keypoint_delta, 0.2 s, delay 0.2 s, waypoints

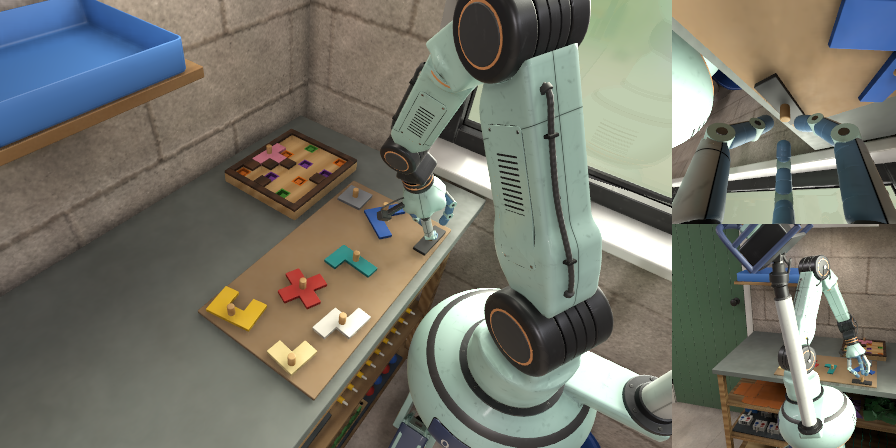R 257 675 715, 41 90 16, 11 -22 97, 28, tips 0 -22 147, 19 11 146, -19 11 146. Base. Camera 737, 5 69 72, 100 -7 0

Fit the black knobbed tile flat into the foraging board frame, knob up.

R501506501500499505499501496t500504500i497498501m503498501 B500500500
